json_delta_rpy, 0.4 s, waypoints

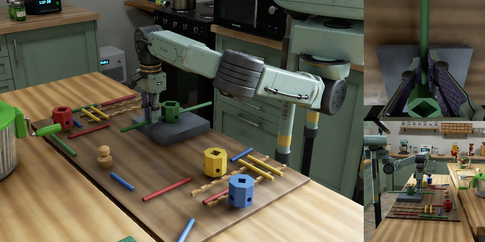R 457 -428 74, 0 0 -100, -24 -97 0, 11. Base. Camera 1347 369 621, -72 -55 -43, -61 80 -1

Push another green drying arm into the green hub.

{"arm": {"position": {"x": -8.2, "y": 2.1, "z": 0.0}, "rotation": {"roll": -0.1, "pitch": 0.1, "yaw": -0.1}, "grip": 0.05}, "base": {"forward": 0.5, "left": -0.1, "turn_left": 0.0}}
